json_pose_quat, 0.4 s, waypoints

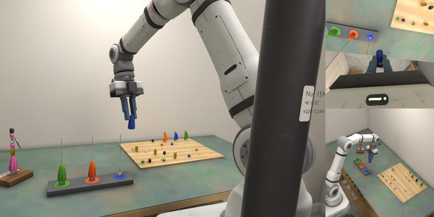R 523 162 222, -29 -12 -95, 33 -94 1, 17. Base. Camera -245 342 376, 92 -36 -15, -35 -93 6
{"arm": {"position": [0.523, 0.162, 0.222], "rotation": [0.033, 0.973, 0.166, -0.157], "gripper": 0.017}, "base": [0.000, 0.000, 0.000]}

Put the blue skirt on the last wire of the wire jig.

{"arm": {"position": [0.496, 0.203, 0.221], "rotation": [0.028, 0.974, 0.155, -0.161], "gripper": 0.000}}
